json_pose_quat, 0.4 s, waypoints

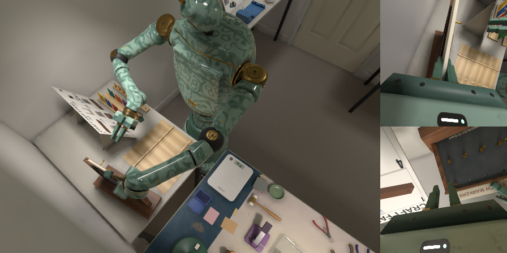R 561 -111 219, 89 19 -41, -16 98 9, 22. L 670 97 274, 14 -58 -81, -97 -23 0, 8. Base. Camera 668 477 1156, -36 -34 -87, -68 73 0
{"right": {"position": [0.561, -0.111, 0.219], "rotation": [0.537, -0.044, 0.838, 0.083], "gripper": 0.022}, "left": {"position": [0.670, 0.097, 0.274], "rotation": [0.192, 0.746, -0.589, 0.246], "gripper": 0.008}, "base": [0.000, 0.000, 0.000]}

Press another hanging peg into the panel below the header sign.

{"right": {"position": [0.493, -0.182, 0.202], "rotation": [0.417, -0.061, 0.906, 0.022]}, "left": {"position": [0.671, 0.098, 0.263], "rotation": [0.192, 0.747, -0.589, 0.242], "gripper": 0.000}}
